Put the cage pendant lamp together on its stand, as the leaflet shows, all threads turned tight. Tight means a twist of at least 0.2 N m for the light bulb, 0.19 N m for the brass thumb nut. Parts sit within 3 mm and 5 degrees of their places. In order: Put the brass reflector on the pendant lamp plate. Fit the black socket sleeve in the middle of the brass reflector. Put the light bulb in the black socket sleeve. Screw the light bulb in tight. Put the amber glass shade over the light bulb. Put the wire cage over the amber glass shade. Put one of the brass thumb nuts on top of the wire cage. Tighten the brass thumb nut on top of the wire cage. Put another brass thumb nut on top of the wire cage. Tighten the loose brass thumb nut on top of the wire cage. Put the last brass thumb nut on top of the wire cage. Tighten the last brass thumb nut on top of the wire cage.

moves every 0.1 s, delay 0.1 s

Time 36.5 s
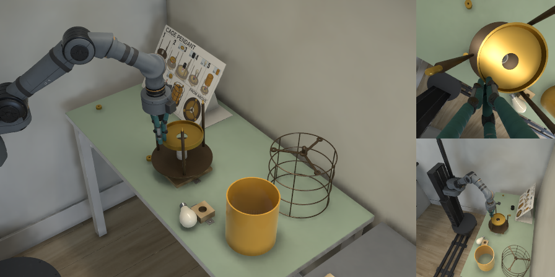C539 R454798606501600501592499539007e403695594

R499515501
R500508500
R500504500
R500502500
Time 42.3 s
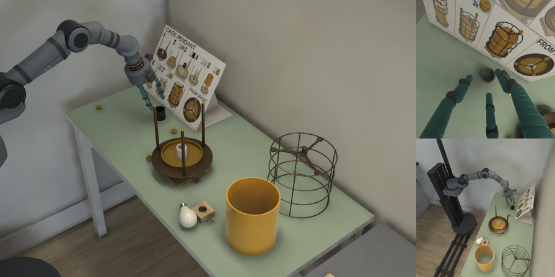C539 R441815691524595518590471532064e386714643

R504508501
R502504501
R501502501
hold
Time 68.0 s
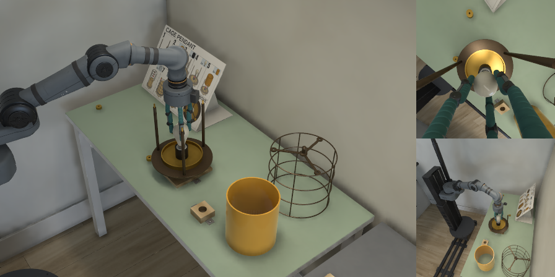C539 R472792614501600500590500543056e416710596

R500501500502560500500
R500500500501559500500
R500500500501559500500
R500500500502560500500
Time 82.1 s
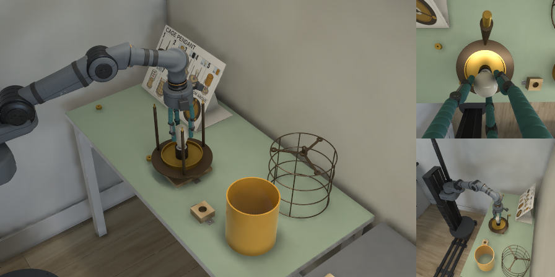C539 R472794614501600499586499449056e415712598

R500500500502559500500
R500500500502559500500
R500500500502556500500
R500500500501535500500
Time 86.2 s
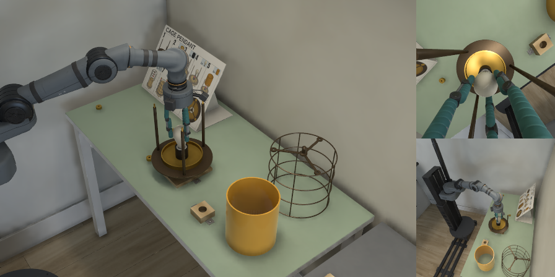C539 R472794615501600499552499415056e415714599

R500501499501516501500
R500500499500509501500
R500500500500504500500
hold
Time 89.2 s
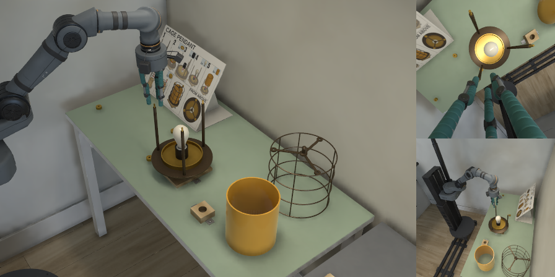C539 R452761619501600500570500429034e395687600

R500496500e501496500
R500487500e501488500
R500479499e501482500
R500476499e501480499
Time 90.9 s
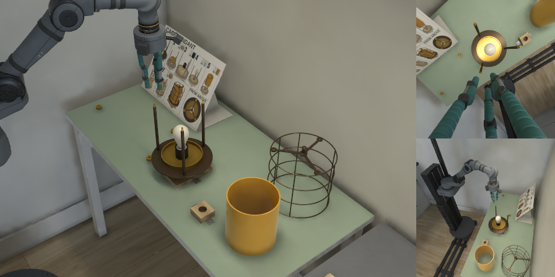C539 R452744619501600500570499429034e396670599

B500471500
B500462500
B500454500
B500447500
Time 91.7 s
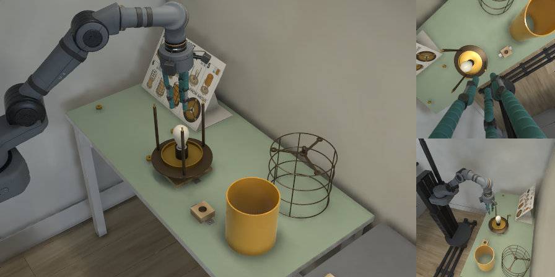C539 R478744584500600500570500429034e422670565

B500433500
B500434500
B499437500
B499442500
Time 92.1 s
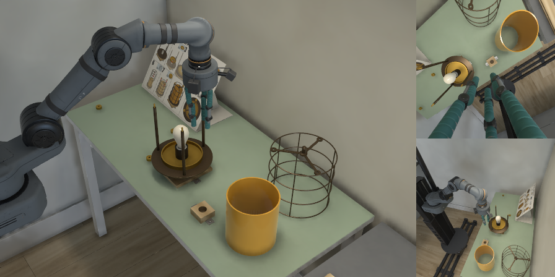C539 R496745561500600500570500429034e439670542

B501448500
B501456500
B499464500
B499473500
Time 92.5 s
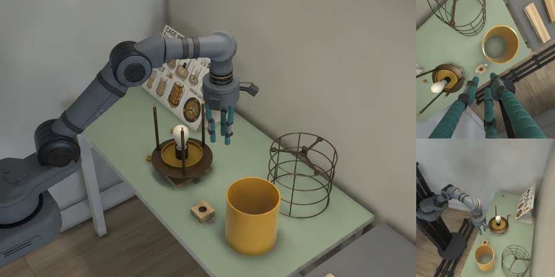C539 R508745545500600500570500429034e451670526

B500483500
B500493500
hold
hold
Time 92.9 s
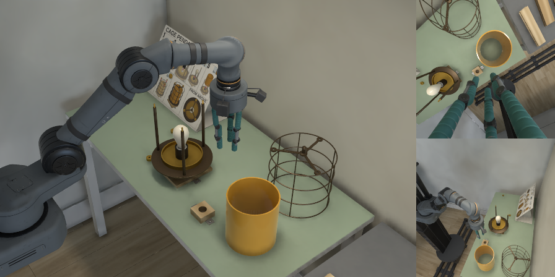C539 R510745541500600500570500429034e454670522

hold
hold
hold
hold
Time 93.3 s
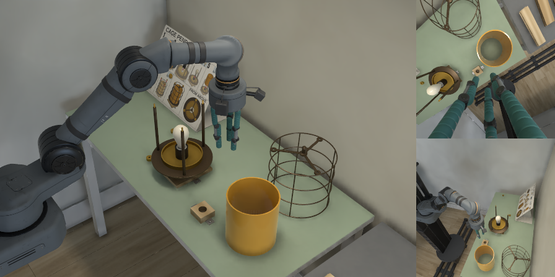C539 R510744541500600500570500429034e454670522

hold
R500511500500498500500
R501523500500496500500
R501537500500491500500
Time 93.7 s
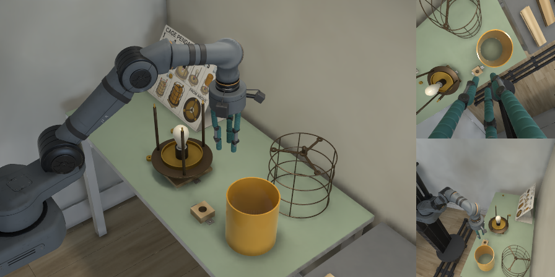C539 R510751541500600500573500432034e454671523

R501546500500486500500
R501551500500484500500
R501551500500484499500
R501543500500486499500
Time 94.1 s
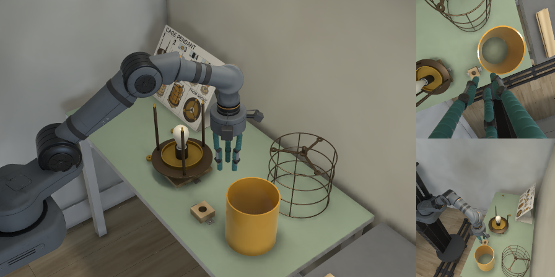C539 R510771541500600500586500449034e457677525

R501533500500490499500
R500522500500494500500
R500514499
R501508500
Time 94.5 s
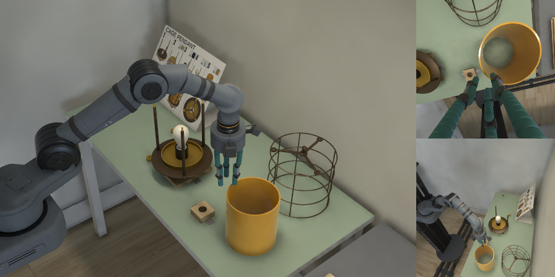C539 R510782541499600500591500458034e460682526

R500504500
R500502500500500499500
hold
hold
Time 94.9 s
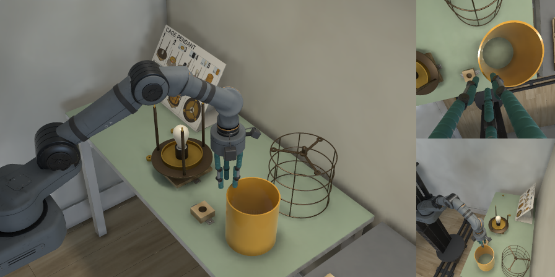C539 R510783541500600500590500457034e460682526

hold
hold
R500510499
R501519497501500500500
R501522498
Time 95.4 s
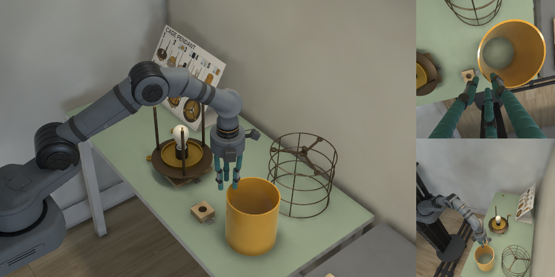C539 R510787541500600500591500458034e461684526

R501520499
R500517500
R500513500500500500466
R500507500
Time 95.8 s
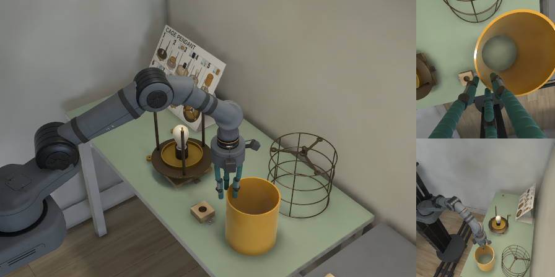C539 R511795540500600501591500458032e463689526

hold
hold
hold
hold
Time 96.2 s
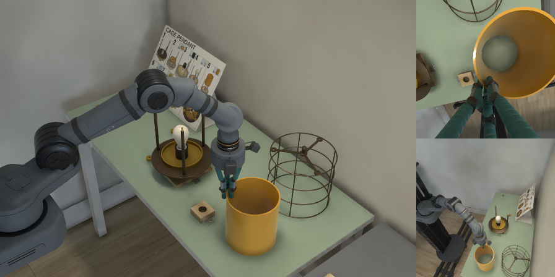C539 R511795540500600501591500458009e463689526

hold
hold
R499500500500500500500
hold
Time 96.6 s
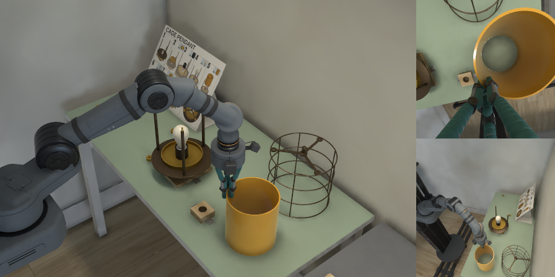C539 R511795540500600501591500459008e463689526

hold
R500489500
R500477500
R502463500500500499500
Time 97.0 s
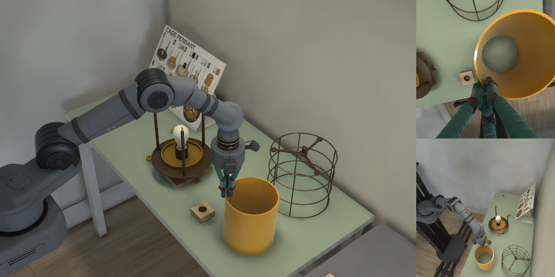C539 R510792541497600501591503458008e463687525

R502450500499497497500
R499444502499493496500
R498444503499488496500
R496447505499484497500
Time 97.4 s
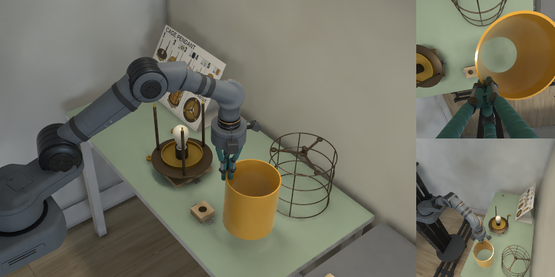C539 R509768542498600501595502470007e457676524

R495449506500482497500
R493450509500482497500
R491451511500482497500
R488454515500482497500
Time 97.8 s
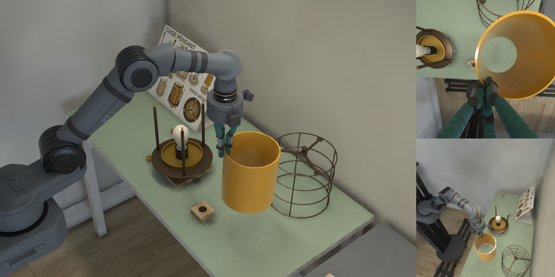C539 R506750545498600501600502494007e453669523

R485456518500482497500
R482458520500482497500
R480461523501481497500
R477465527501481497500
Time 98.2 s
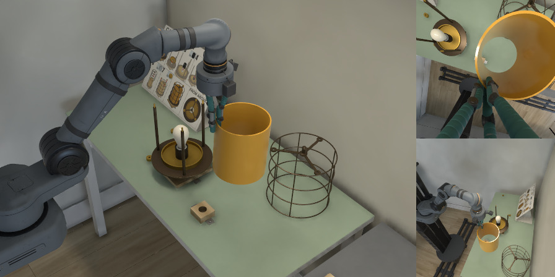C539 R499734553498600501598501521007e447665525

R475469529501482497500
R473474532501482497500
R472478533501482497500
R470483534501482497500
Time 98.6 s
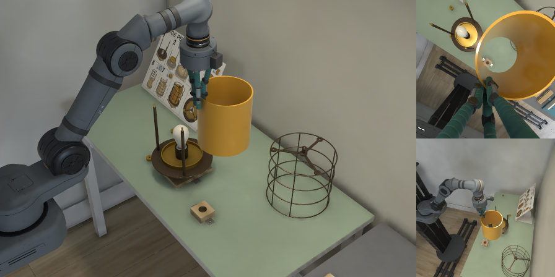C539 R487723567499600500588501547007e442664532

R470487535501482498500
R469490535502482498500
R469492536502482498500
R469494536502483498500
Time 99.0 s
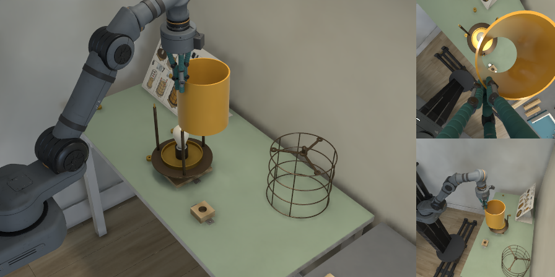C539 R474720582500600500572500570007e436665540

R469497535502485498500
R474501531502489498500
R479502525502494498500
R487504516502497498500
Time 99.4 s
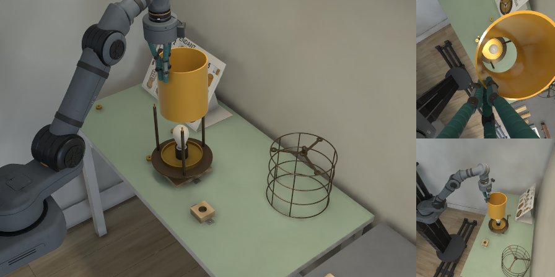C539 R461722595500600500559500581007e430668549

R493504509
R498501504
R500498502
hold
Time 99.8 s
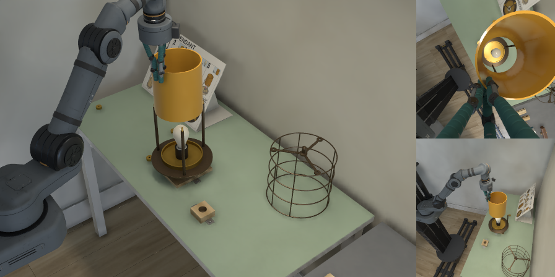C539 R459725597500600500558500582007e428668550

R501496501503500498500
hold
hold
R501495500502500498500
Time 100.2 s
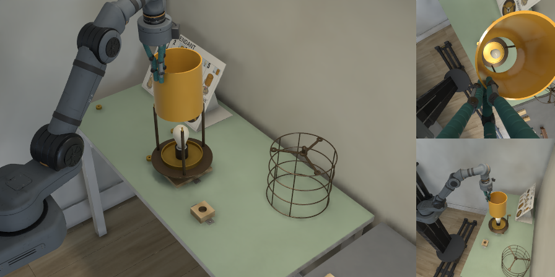C539 R459725597501600501558499582007e428667549

hold
R500495500503500498500
hold
hold
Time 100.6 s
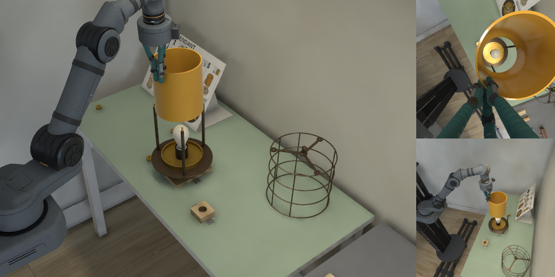C539 R459725597501600502558498581007e427666548

R502505503502500499500
R503515505503500500500
R503524503
R502529501
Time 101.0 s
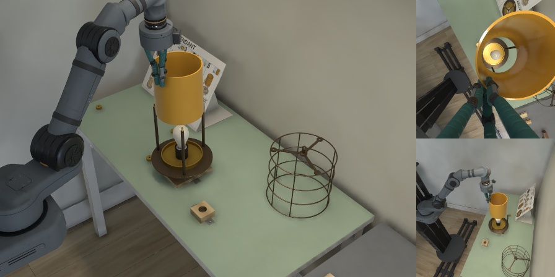C539 R460733599500600503558498582007e428666547

R500536500
R499543500
R500548500
R501549500
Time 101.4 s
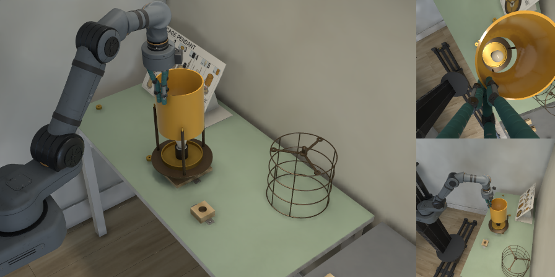C539 R460753598500600503558497581007e428666548

R501545500
R500539500
R499529500
R500518500
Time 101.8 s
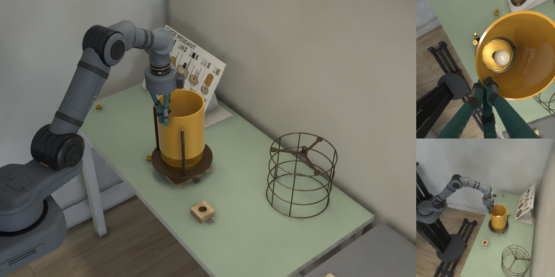C539 R460772598500600503558498581007e430671552

R500507500
R500501500
hold
hold
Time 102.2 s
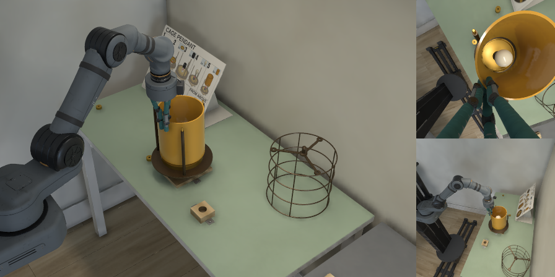C539 R460774598500600503558498581007e431673553

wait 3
R501495501
hold
hold
R500496500
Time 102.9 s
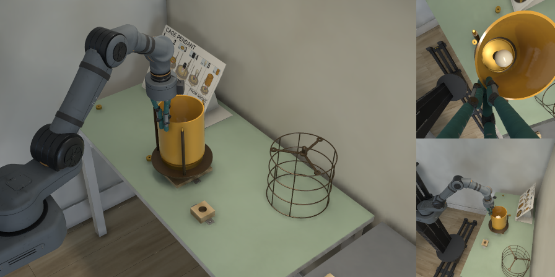C539 R460774598500600503558498581007e431673553

hold
R500497500
R499503499
R499508498
R499509499
R500508500
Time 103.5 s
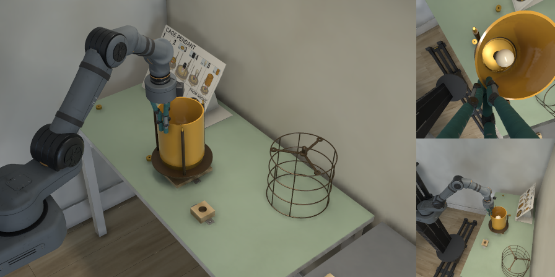C539 R460777598500600503558498581007e431673554

R500506500
R500504500
R501501501
hold
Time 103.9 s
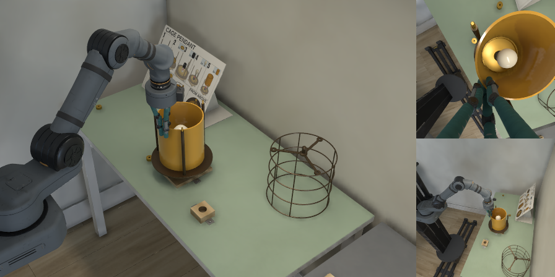C539 R460781598500600503558498581008e432675555

hold
R500500500500500500520
hold
R500500500
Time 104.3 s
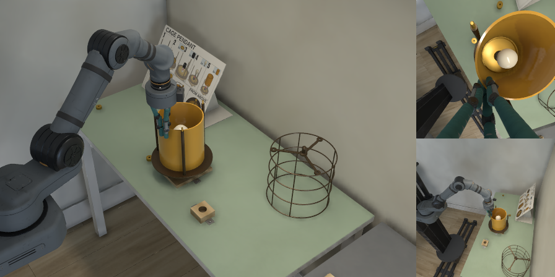C539 R460781598499600502558499581009e432676555

hold
hold
hold
hold
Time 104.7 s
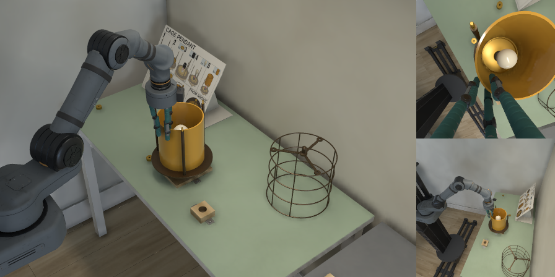C539 R460781598500600503558498581028e432675555

hold
hold
hold
R500501500
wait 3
